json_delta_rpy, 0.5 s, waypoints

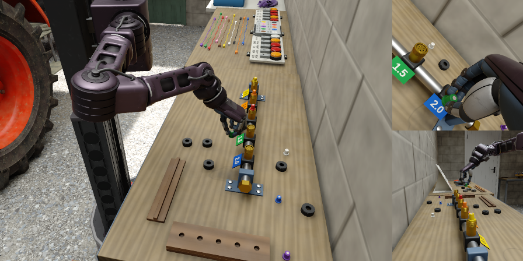R 353 -334 988, 0 0 -100, 99 -14 0, 6, tips 12 29 104, 20 49 105, 5 47 105, -8 35 50, -18 34 46. Base. Camera 189 -998 1495, 7 80 -60, 100 -9 0

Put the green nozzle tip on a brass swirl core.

{"arm": {"position": {"x": 74.9, "y": 68.0, "z": 14.0}, "rotation": {"roll": 0.0, "pitch": -0.3, "yaw": 9.9}, "grip": 0.00, "thumb": {"thumb_x": 1.0, "thumb_y": 4.0, "thumb_z": -1.0}, "index": {"index_x": -0.7, "index_y": -2.2, "index_z": -0.5}, "middle": {"middle_x": -0.4, "middle_y": -3.0, "middle_z": 0.0}, "ring": {"ring_x": 0.0, "ring_y": -0.2, "ring_z": 0.8}, "little": {"little_x": 0.5, "little_y": -1.0, "little_z": 0.9}}, "base": {"forward": -0.1, "left": 0.1, "turn_left": 0.0}}
